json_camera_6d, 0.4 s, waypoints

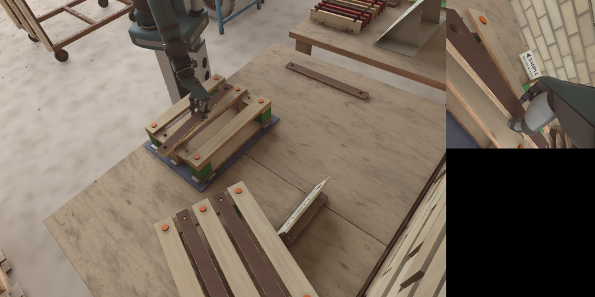R -89 -121 1051, -13 82 56, 75 45 -48, 21, tips 14 22 124, 15 71 125, 7 45 63. Base. Camera 1738, -12 -62 -77
{"arm": {"position": [-0.089, -0.121, 1.051], "rotation": [0.647, -0.362, 0.671, 0.752, 0.450, -0.482], "gripper": 0.021, "thumb": [0.014, 0.022, 0.124], "index": [0.015, 0.071, 0.125], "middle": [0.007, 0.045, 0.063]}, "base": [0.000, 0.000, 0.000]}

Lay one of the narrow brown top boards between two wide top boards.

{"arm": {"position": [-0.089, -0.120, 1.050], "rotation": [0.647, -0.362, 0.671, 0.752, 0.451, -0.482], "gripper": 0.006, "thumb": [0.015, 0.043, 0.118], "index": [0.018, 0.050, 0.119], "middle": [0.007, 0.045, 0.063]}, "base": [-0.094, 0.003, -0.062]}
